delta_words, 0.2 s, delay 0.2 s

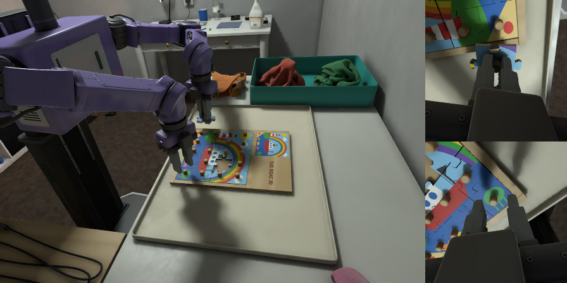R -128 475 561, 0 100 0, -71 0 -70, 30. L -70 462 800, 0 100 0, -85 0 53, 11. Base. Camera 534, -6 58 81, 100 10 0

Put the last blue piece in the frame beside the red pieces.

R left 2 up 31 near 32 ccw 15 L right 24 up 4 near 96 ccw 47 close 5 B500500500
